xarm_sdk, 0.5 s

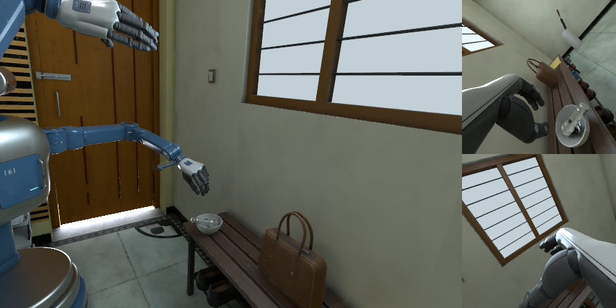R 664 5 905, 14 90 -40, 98 -7 16, 136, tips 21 -16 175, 30 148 177, 6 149 178, -18 150 173, -40 147 146. L 788 438 226, 46 6 -89, -75 57 -35, 43, tips 21 -34 177, 33 -99 178, 9 -99 177, -14 -57 94, -30 -56 84. Camera 1137 -772 780, -15 95 -26, 98 18 7
right.set_servo_cartesian([663.9, 5.1, 904.7, 158.1, -64.2, 105.5])
right.set_gripper_position(850)
right.move_thumb(21.2, -15.5, 175.3)
right.move_index(29.9, 148.5, 177.0)
right.move_middle(5.6, 149.2, 177.9)
right.move_ring(-17.8, 149.7, 172.7)
right.move_little(-39.9, 147.0, 145.9)
left.set_servo_cartesian([788.1, 437.6, 226.2, -158.6, 17.9, -120.5])
left.set_gripper_position(270)
left.move_thumb(21.0, -34.1, 177.0)
left.move_index(33.1, -98.8, 178.2)
left.move_middle(9.4, -98.6, 177.5)
left.move_ring(-14.0, -57.0, 93.9)
left.move_little(-30.2, -55.6, 84.3)

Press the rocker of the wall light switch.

right.set_servo_cartesian([664.2, 5.1, 904.7, 158.0, -64.2, 105.6])
left.set_servo_cartesian([747.6, 486.5, 328.9, -147.9, 23.6, -111.7])
left.set_gripper_position(271)
left.move_thumb(21.0, -34.5, 176.9)
left.move_index(33.1, -98.8, 177.7)
left.move_middle(9.3, -98.8, 177.6)
left.move_ring(-14.1, -57.2, 93.7)
left.move_little(-29.9, -55.7, 83.9)
